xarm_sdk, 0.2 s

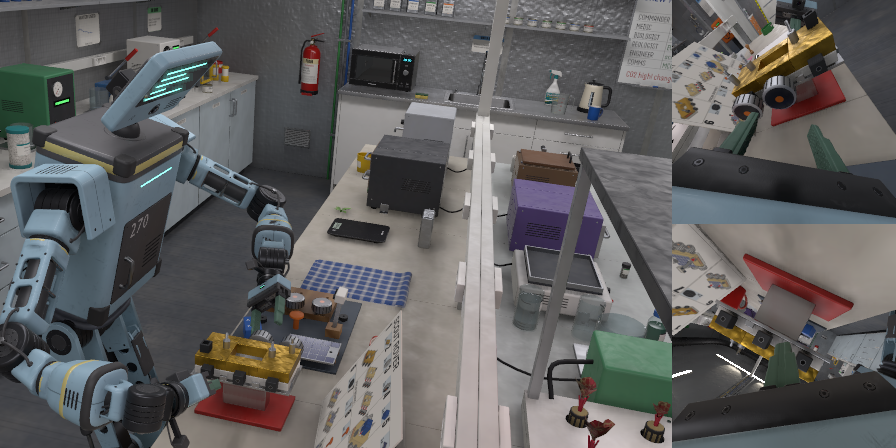R 434 -397 114, 28 91 -32, -77 1 -64, 0. L 468 -139 119, 23 -88 -41, -73 12 -67, 69. Base. Camera 846 -1487 953, -16 92 -37, 98 20 9
right.set_servo_cartesian([434.3, -397.4, 114.2, -116.7, 44.1, -36.3])
right.set_gripper_position(0)
left.set_servo_cartesian([468.2, -138.8, 119.2, -121.5, -38.0, -144.7])
left.set_gripper_position(535)
base.move(0.0, 0.0, 0.0)

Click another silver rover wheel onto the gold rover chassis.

right.set_servo_cartesian([414.4, -393.5, 114.5, -116.6, 44.2, -36.0])
left.set_servo_cartesian([459.5, -103.4, 119.8, -126.6, -30.5, -145.8])
base.move(0.0, 0.2, 0.0)
